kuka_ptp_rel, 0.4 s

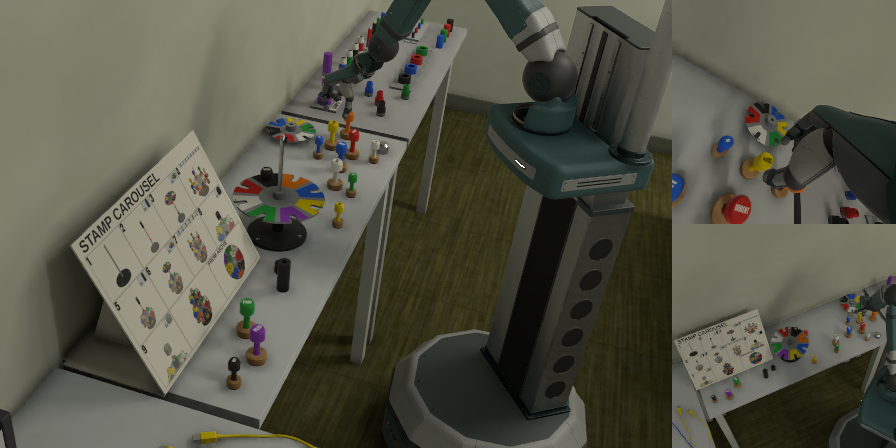R joints 56 39 116 -12 0, 376 -439 113, 0 0 -100, 56 -83 0, 29, tips 15 16 124, 15 77 125, 6 44 74. Torso joints 702. Base. Camera 1073 1408 1071, -31 -77 -55, -95 31 9

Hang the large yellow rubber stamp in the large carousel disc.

PTP_REL {A1 -0.05, A2 3.98, A3 -1.01, A4 -2.98, A5 0.04}
GRIP(19.6)
SET_thumb({thumb_x 0.0, thumb_y 7.0, thumb_z 0.0})
SET_index({index_x 0.0, index_y -8.1, index_z 0.0})
